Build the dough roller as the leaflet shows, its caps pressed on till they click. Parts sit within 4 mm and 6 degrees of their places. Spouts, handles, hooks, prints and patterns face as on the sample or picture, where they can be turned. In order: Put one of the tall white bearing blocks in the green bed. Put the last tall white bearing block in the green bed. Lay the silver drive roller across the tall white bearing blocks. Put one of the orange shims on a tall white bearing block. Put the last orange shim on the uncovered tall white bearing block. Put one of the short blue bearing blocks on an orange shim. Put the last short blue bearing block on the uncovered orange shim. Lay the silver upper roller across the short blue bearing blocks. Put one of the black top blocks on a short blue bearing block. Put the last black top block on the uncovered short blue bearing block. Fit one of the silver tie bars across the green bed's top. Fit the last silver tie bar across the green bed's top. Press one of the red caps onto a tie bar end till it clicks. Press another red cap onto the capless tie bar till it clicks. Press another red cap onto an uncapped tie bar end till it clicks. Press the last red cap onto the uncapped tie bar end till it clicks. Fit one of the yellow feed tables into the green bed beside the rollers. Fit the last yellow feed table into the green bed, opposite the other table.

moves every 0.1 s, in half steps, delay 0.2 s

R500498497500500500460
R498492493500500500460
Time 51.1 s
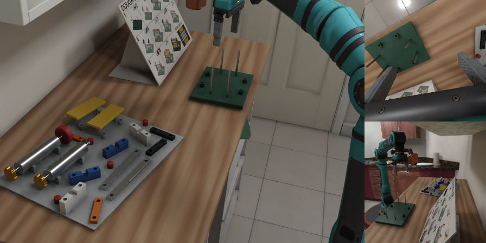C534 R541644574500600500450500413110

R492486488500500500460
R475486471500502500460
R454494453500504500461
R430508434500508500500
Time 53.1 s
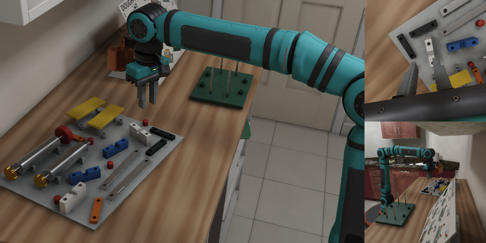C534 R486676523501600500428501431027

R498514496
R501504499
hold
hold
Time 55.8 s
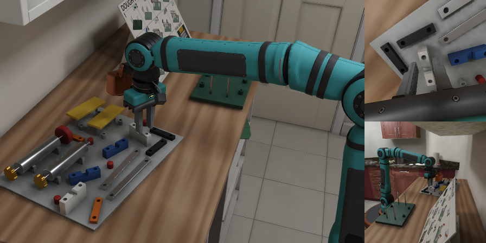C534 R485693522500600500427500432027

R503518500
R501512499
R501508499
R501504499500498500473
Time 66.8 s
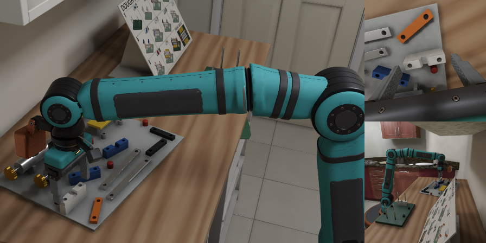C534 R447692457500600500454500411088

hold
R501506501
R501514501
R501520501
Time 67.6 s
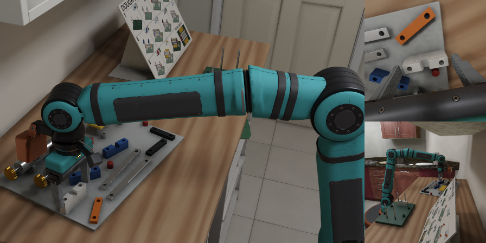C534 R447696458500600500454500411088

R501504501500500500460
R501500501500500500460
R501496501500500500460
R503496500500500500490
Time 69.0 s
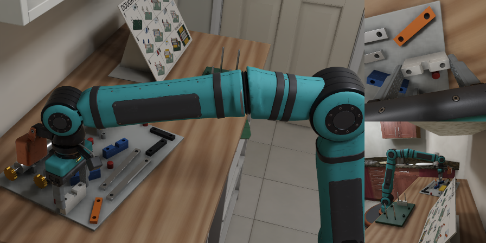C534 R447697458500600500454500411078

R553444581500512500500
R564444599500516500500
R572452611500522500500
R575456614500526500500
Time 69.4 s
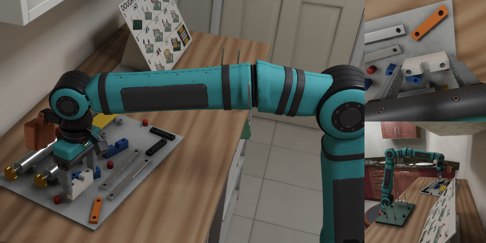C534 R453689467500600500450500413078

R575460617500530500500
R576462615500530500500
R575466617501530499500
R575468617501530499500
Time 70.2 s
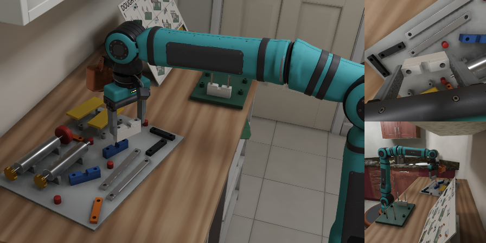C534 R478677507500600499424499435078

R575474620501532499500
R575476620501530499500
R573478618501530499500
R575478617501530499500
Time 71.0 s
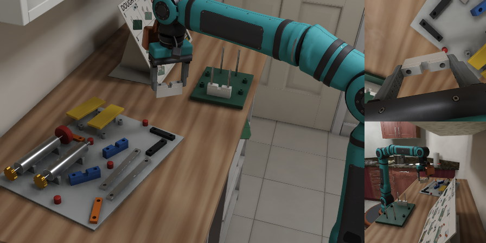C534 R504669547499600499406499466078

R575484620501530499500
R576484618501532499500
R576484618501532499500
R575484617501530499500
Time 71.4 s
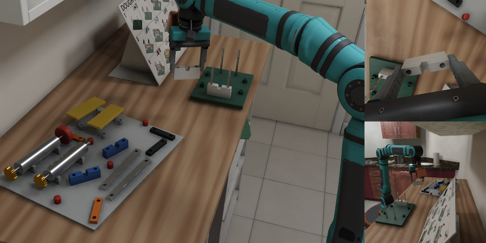C534 R515666565499600499402499481078

R575486620501530499500
R573488618501530499500
R575492620501530499500
R575492617501530499500
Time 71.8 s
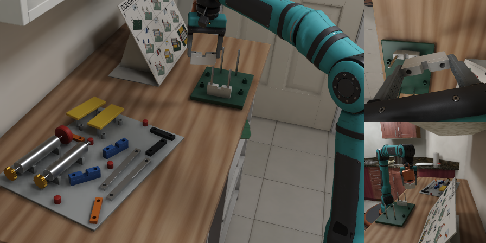C534 R528664586499600499400499500078

R576496618501528499500
R575498617501526499500
R570506610501520499500
R563512598500514500500
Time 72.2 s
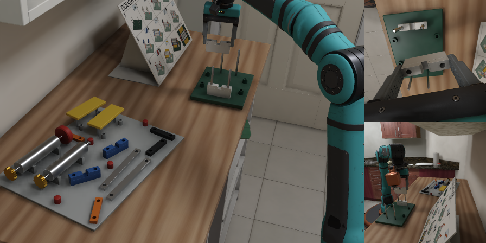C534 R541663607500600499402500518078

R547518570
R529520543
R514514518
hold
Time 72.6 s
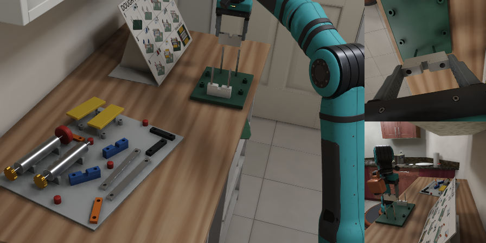C534 R553665624500600499404500528078

hold
hold
hold
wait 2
R500496494
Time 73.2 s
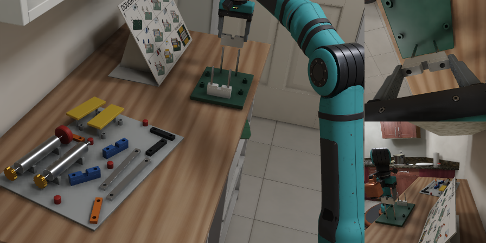C534 R554667627500600499404500528078

hold
R500496494
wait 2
R500500497
R500504497
R500506497503500500500
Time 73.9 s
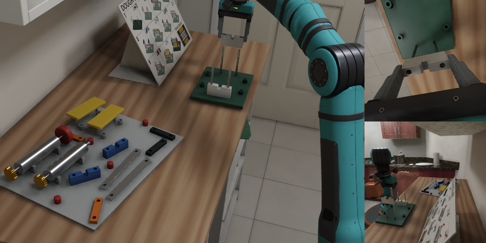C534 R554667627500600499404500528078

R501508496
R501508496
R501514496
R501524499
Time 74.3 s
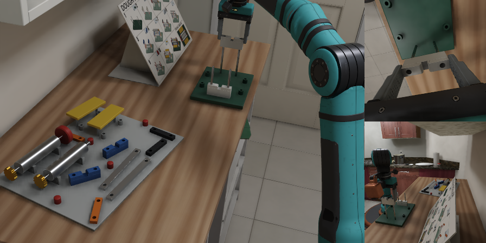C534 R554669627500600500404500528078

R500538497
R500556497500502500500
R500572497
R500582497
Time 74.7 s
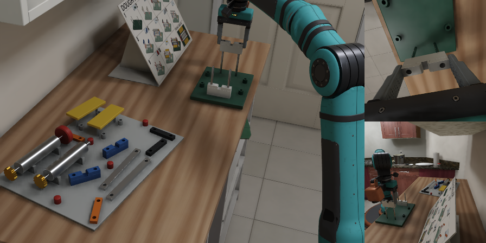C534 R554675627500600500404500528078

R501582499
R500568497
R500552497
R501532496
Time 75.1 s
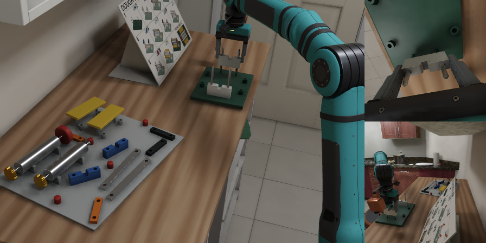C534 R554688627500600500404500528078

R500520497500500500510
R501508499500500500506
hold
hold
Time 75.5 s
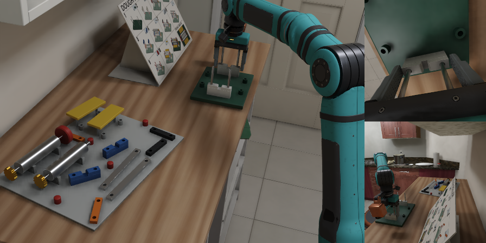C534 R554695627500600500404500528086

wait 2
R500484497
R500468497
R501436496
R501412496
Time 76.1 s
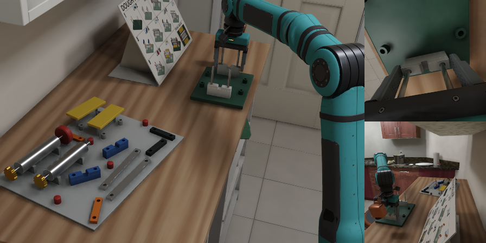C534 R554694627500600500404500528084

R501398496
R497402494
R481418480
R463438461
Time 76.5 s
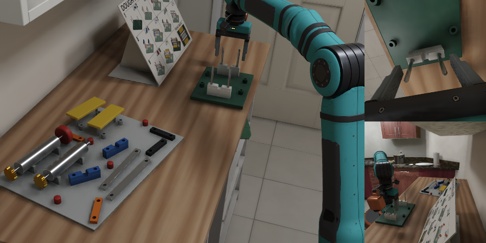C534 R554680626500600500404500528084

R438456435
R421468417500502500460
R408478405500504500500
R405484402
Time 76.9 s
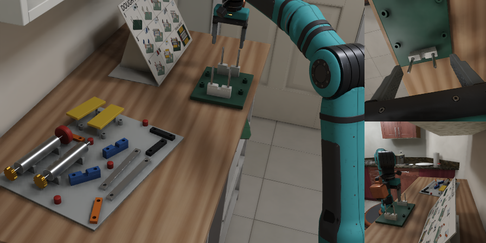C534 R549671621500600500404500528084

R405490402500504500500
R406492401500504500500
R405496402500506500500
R406498401
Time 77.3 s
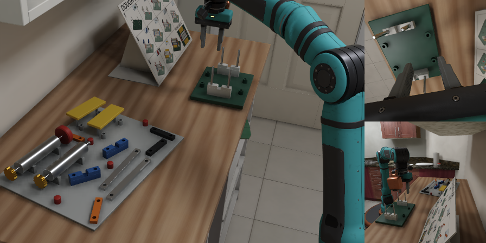C534 R532668605501600500405500530044

R405500402499506501500
R405502402
R403502401499506501500
R403502401
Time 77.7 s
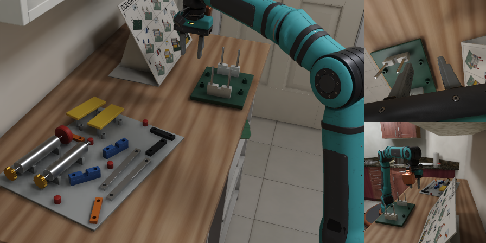C534 R514668587501600500406501534044

R403504401500506503500
R405506402
R405508402499506501500
R405508402500504500500
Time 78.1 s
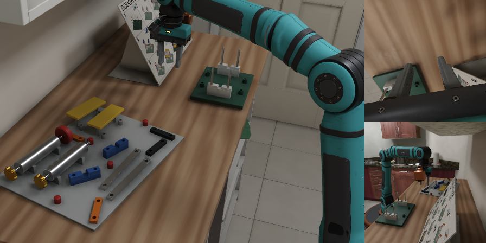C534 R497669570500600500407500537044

R405510402500506500500
R405510402
R405510402499504501500
R405512402499504501500
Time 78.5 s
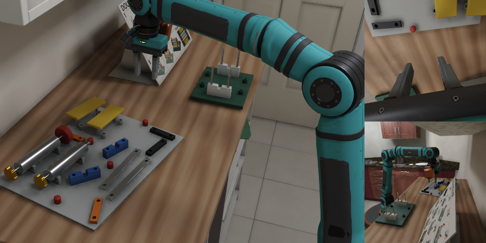C534 R482671556501600501408500539044

R406514404499506501500
R406514404
R406514404499504501500
R406516404499504501500
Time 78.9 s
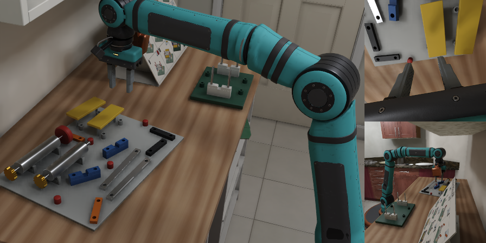C534 R465673540500600501409500542044

R406518404499506501500
R405520405499506501500
R406522404500506500500
R406524407
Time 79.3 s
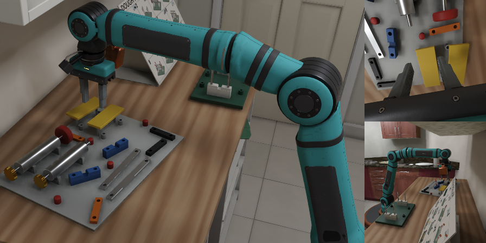C534 R447677521500600500410500545044

R408526405500504500500
R409530409499504501500
R417536416
R427538426
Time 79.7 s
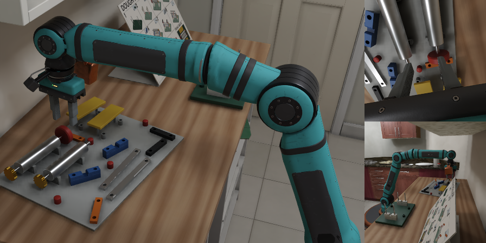C534 R432681507501600501412500547044

R449536446
R470528467
R490518488
hold
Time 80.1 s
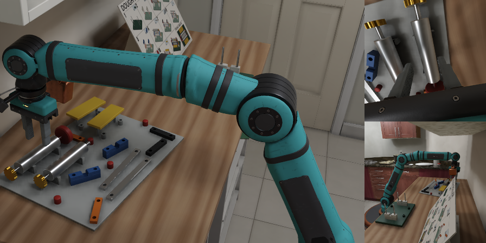C534 R418688493500600501412500548044

hold
hold
R503496500
hold
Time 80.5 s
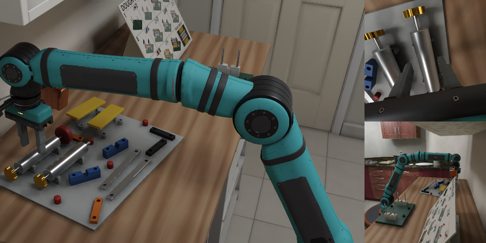C534 R417690492500600500412500548044

R504496501
R504496504
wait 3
R501506501
R501516501
R501528501
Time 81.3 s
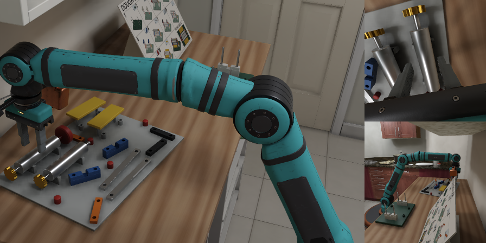C534 R417690492500600500412500548044

R503530500
R504528501
R503522500
R501514501
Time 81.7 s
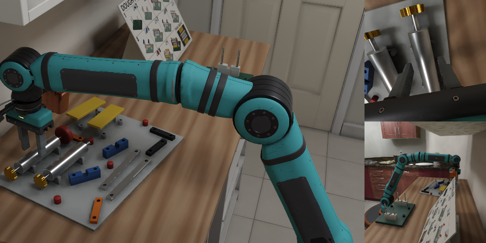C534 R417694492500600500412500548044

R503510500
R503506500
R504504501500500500460
R501498501500500500460
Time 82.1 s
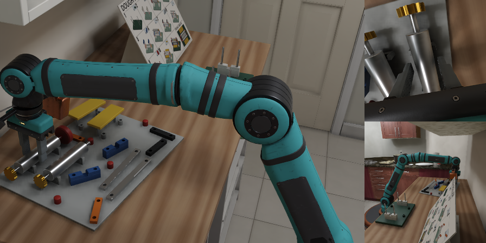C534 R417698492500600500412500548044

R501496501500500500463
hold
hold
hold
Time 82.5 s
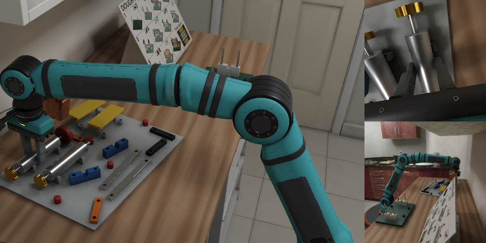C534 R417698492500600500412500548033

hold
R503486500
R506472503
R513446509501498501500
R526420521501494501500
R547406540501482501500
R565408556500468500500
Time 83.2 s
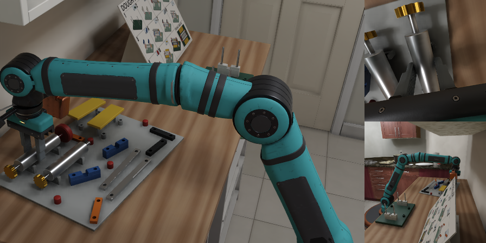C534 R417694493500600500412500547033

R572428563501458499500
R569444560501454499500
R563456555503452500500
R562462554503452500500
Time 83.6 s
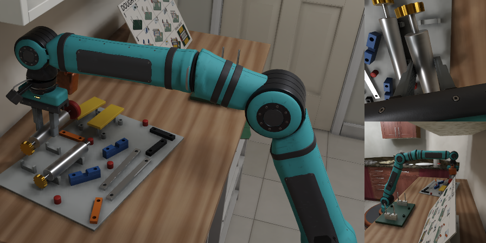C534 R426682501500600499406500533033

R562462554503452500500
R563466555501454499500
R563466555500454500500
R563470555500452500500
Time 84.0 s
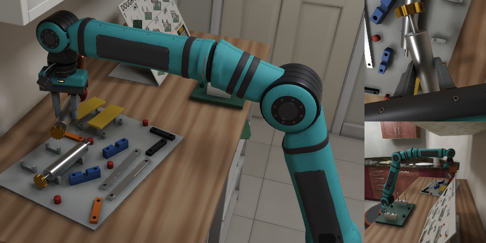C534 R438675511500600500400500501033

R563470555501452501500
R563470555503452500500
R563472555503454500500
R563474555503452500500
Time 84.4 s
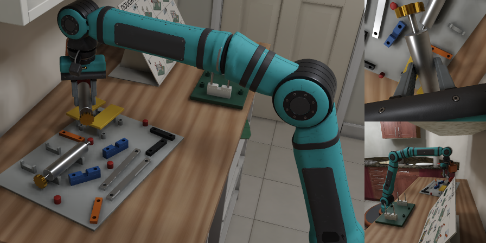C534 R449671521500600499404500472033

R563474555501452501500
R563474555501452501500
R563476555501454501500
R563476555501454501500
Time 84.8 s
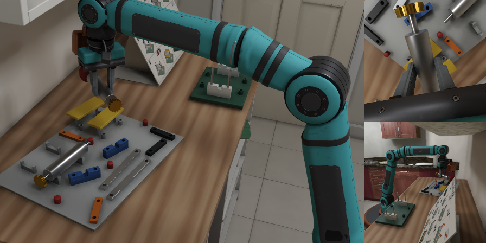C534 R458668529500600500414500449033

R563478555501452501500
R563478555501452501500
R563480555503452500500
R563478555503452500500
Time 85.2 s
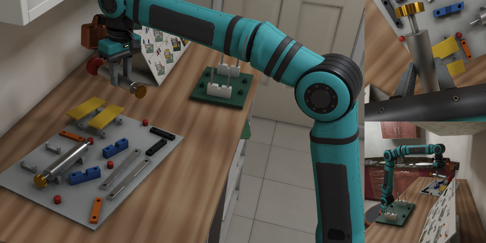C534 R469665539500600499432499427033

R563480555501452501500
R563480555501452501500
R563482555501454501500
R563482555501454501500
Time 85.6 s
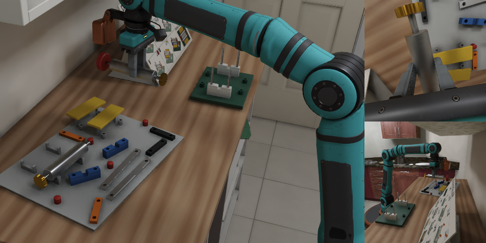C534 R479662548500600500457500410033

R563484555500452500500
R563484555500452500500
R565484554501452501500
R565484554501454501500
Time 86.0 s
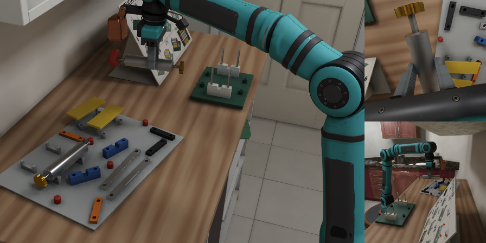C534 R492660559500600500488500401033

R563486552501452501500
R562488554500452500500
R561490555500452500500
R563488555500454500500
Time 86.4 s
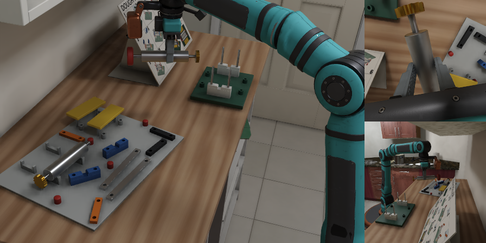C534 R503659569500600500517500401033

R563490555501454501500
R565490554501452501500
R563492552500452503500
R563492552500452500500
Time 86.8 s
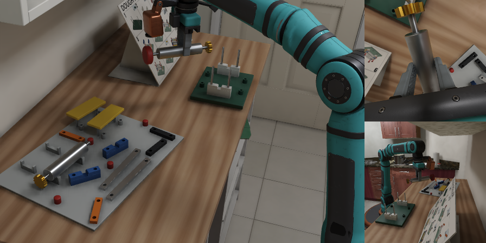C534 R514658579500600500544500410033

R562494554500454500500
R562496554500452500500
R562498554500452500500
R565500554500452500500
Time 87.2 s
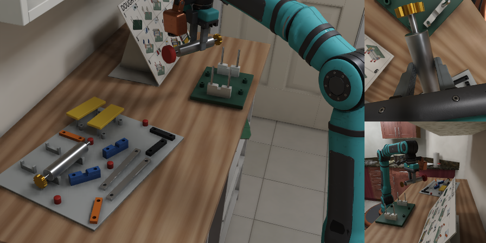C534 R525658589500600501568500427033

R565502554500454500500
R568508556499454501500
R574520565499456501500
R578536569500460500500
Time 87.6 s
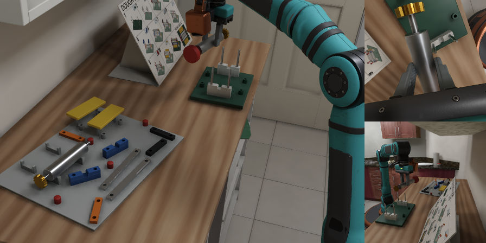C534 R536659598500600501587500450033

R565556556500472500500
R546572536
R522588515
R509596502
